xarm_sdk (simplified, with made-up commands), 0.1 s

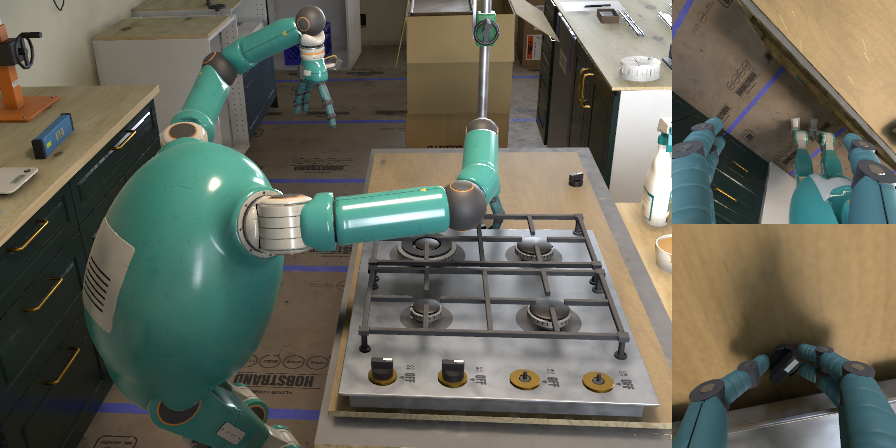R 595 -201 31, 0 0 -100, 63 -77 0, 30, tips 0 -24 146, 12 23 147, -12 23 147. L 446 242 231, 0 1 -100, 0 -100 -1, 126, tips 0 75 145, 12 -74 147, -12 -74 147. Base. Camera -511 -1363 868, 47 76 -45, 83 -55 -5
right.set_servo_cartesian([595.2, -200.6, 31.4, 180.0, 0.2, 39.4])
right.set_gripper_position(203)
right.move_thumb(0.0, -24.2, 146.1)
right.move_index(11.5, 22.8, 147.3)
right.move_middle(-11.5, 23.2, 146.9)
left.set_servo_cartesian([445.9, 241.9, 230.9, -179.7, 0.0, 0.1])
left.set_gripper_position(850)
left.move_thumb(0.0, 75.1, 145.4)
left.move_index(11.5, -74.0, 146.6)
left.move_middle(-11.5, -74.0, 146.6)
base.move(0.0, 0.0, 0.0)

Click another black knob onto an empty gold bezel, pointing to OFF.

right.set_gripper_position(97)
right.move_thumb(0.0, -19.3, 144.1)
right.move_index(11.5, 18.3, 146.3)
right.move_middle(-11.5, 16.8, 145.9)
left.set_servo_cartesian([446.1, 241.8, 230.8, -179.7, 0.0, 0.1])
base.move(0.2, 0.2, 0.0)
